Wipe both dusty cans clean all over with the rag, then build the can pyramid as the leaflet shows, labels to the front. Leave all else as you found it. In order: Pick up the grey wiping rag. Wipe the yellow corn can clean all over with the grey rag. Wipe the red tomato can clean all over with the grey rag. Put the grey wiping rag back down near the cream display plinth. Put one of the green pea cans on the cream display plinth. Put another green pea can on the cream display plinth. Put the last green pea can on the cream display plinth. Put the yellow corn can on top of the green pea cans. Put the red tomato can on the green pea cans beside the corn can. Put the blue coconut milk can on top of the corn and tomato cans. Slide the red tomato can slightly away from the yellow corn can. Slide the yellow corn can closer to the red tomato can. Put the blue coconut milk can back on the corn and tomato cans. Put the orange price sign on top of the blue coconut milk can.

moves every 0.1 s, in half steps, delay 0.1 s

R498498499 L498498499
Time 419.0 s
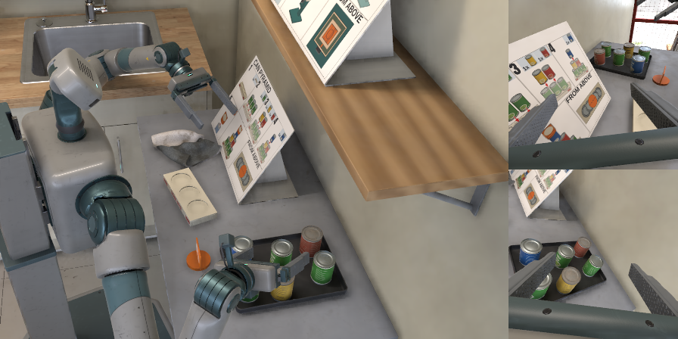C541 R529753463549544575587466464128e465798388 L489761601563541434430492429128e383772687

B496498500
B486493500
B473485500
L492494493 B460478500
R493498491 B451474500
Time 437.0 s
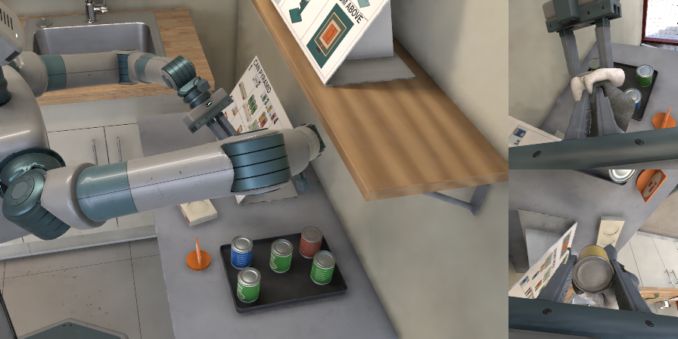C541 R514749531461576552411484457057e509655428 L508740533565563458435518426010e417732623

R493494502501496498500 L479538528491502490500
R493494502503494497500 L463566548485504482500
L471548536490502488500e420556532
R492494505500498500500 L497492501502500501500
R493494502492514510500 L536422449517496517500
R497496497485530522500 L558386419526494529500
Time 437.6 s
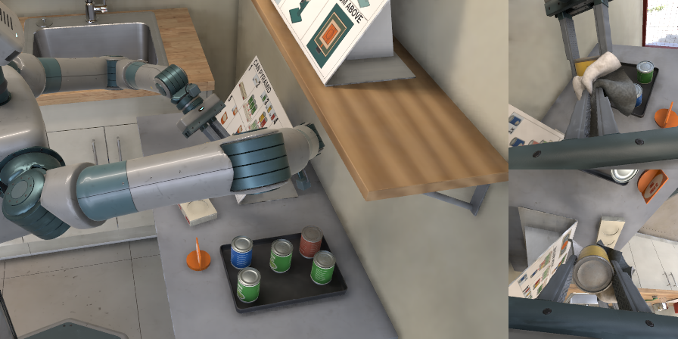C541 R513749532461577551412485455057e509655428 L505745538568558455435517426010e412736626

R500496496485534524500 L535430447517496517500
R496496499487528519500 L494506498501500498500
R493496502497504501500 L452582555484504479500
R490494509510480485500 L432610584474508471500
R490494509519462473500 L460560549487504484500
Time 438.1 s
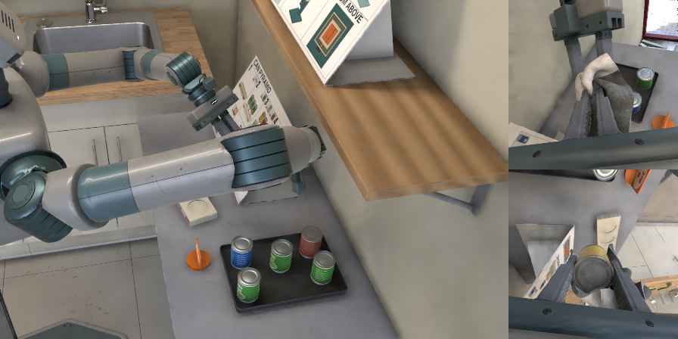C541 R513749530461576551409474469057e508653430 L508741533566562458435518426010e412736625

R495494502524454470500 L506482489503500503500e528478489
R500496494522458474500 L546412434520496520500e639386441
R503498491520464480500 L560386414526494529500
R500498494517472483500 L532440450516498514500
R496496500514474484500 L488516508498502495500
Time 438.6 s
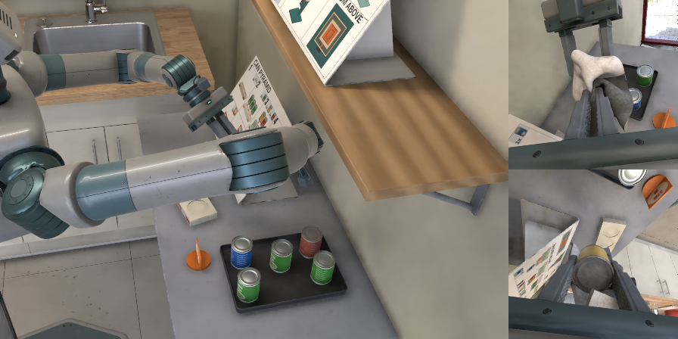C541 R513749531461576551417495444057e509657427 L511736530563567460435517426010e426724619

R492494505513476483500e509524493 L448586564482504478500
R490494509512476485500 L430612589474506471500
R492494505512478485500 L461560547487504484500
R496496499512478485500 L505484487503500503500
L537424441517496517500
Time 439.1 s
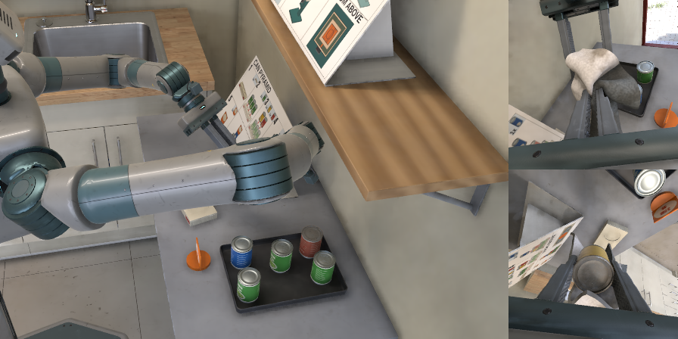C541 R512749532461577551427508432057e510660425 L504747539568556454435517426010e407739627

L549406426523496524500
R500498496504496500500 L540418438523494524500
R495496502503496499500 L531436456521494523500
L535476468515496516500
R494496504501496496500 L547518473
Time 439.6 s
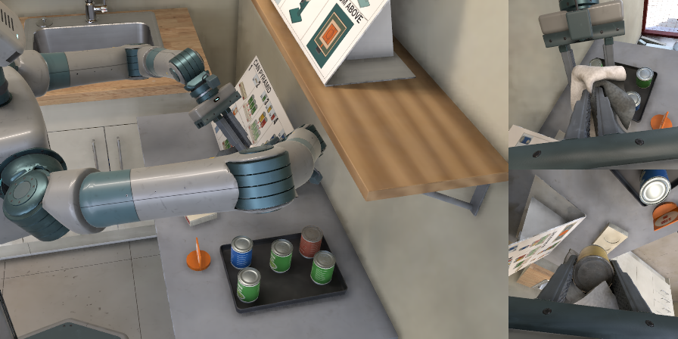C541 R513749531460576552432513428057e510661425 L513733528560572464435517426010e431719615

R497496501501496496500 L556548470
R498496499503496497500 L556554470
R498494499503496497500 L527528485
L491496507
R493492502503496497500 L461468524
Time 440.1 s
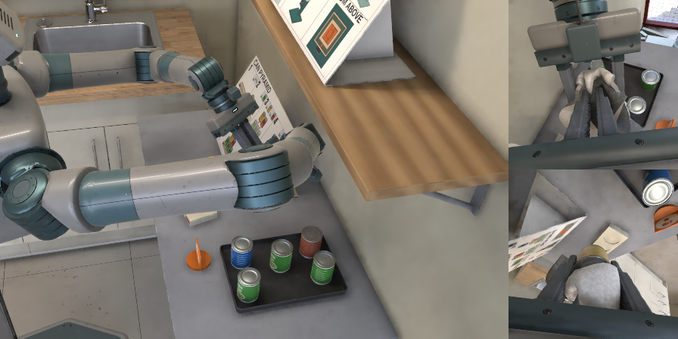C541 R513749531460576551434515426057e511661424 L522739523558575467435517426010e435721609

R495492502501496496500 L449458532
R497494501501496496500 L469476520
L503506499
R501496498503496499500 L532532478
R501496498503496499500 L543544469502500501500
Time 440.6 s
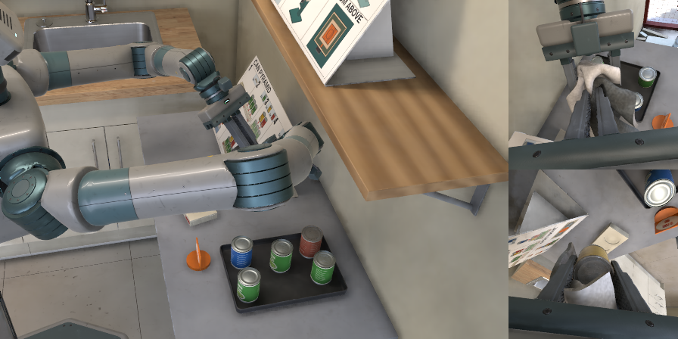C541 R513749531461577551436517425057e511661425 L517735526558574466435517426010e434720611

R498496499503496497500 L523524485
R496494500503496497500 L488492504
R493492502503496497500 L456458522
R494494500501496496500 L436438529e476466540
R496496499501496496500 L438456530494502493500e460492549
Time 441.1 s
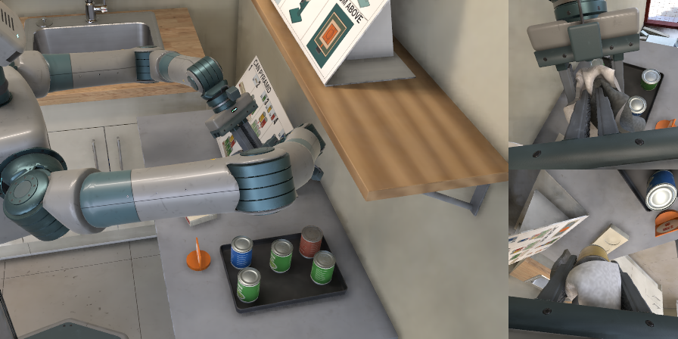C541 R513749531461576551439520424057e511662424 L519736525558574467435518426010e434719612

R499498497503496497500 L450490530488504487500
R498498499503496497500 L461532537484506481500
R497498501503494497500 L462562545481506478500
R497496503505490493500 L451592563477506475500
R495494502508484490500 L440604574476508472500
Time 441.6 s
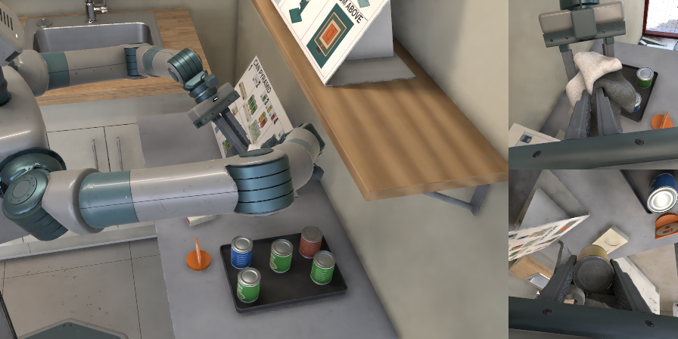C541 R513749531461576552442523422057e511662424 L510738532564565460435518426010e418731623

R496494500509480486500 L466554539489504485500
R494494500512478485500 L504484489503500503500
R496496499 L526446459510498512500
R500498496507490494500
L513478477
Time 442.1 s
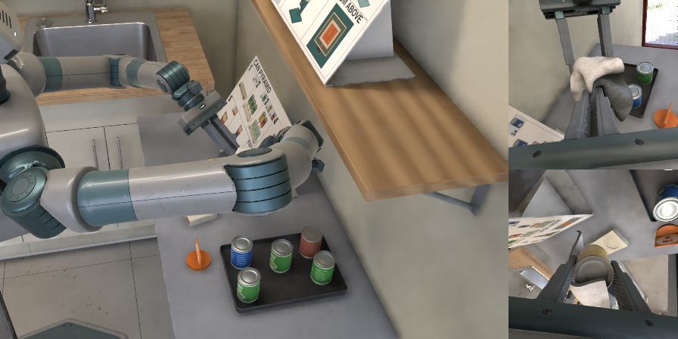C541 R513749531461577551453531417057e511664423 L507742535566561456435517426010e415734624

L501490492504500501500
hold
hold
hold
R498498499
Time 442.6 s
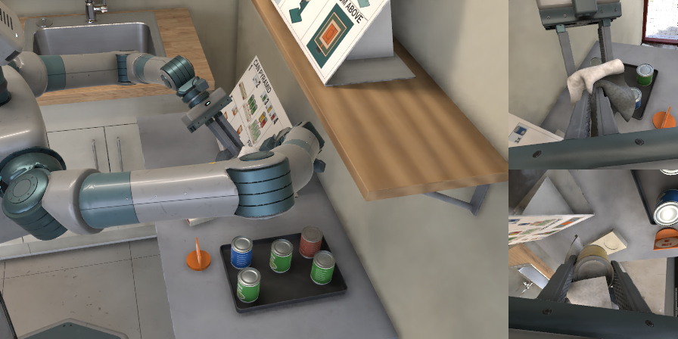C541 R513749531461577551455532417057e511664423 L507741534565563458435518426010e416733623

hold
hold
hold
R496496500503494497500 L521458472507498509500
R496496500507486492500 L535430451513496516500
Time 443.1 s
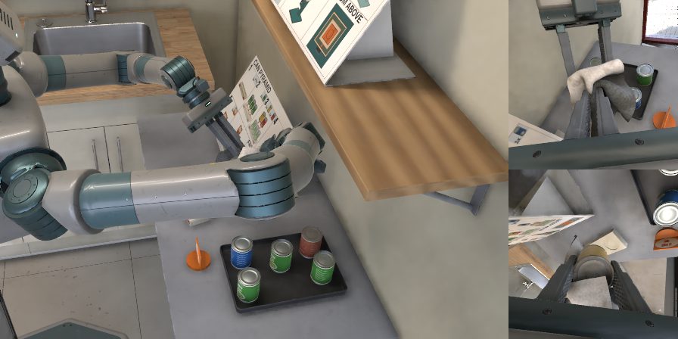C541 R513749531461577551455532417057e511664423 L508741534565563458435518426010e417732623

R496496500511480487500 L519462471508498507500
R498496499512478485500 L487530512496502492500e460534521
R496498500512478485500 L452594561481506478500e360616567
R493494506512478485500 L437612583476508472500e321636574
R491492507512478485500 L465552542488504487500e415568532
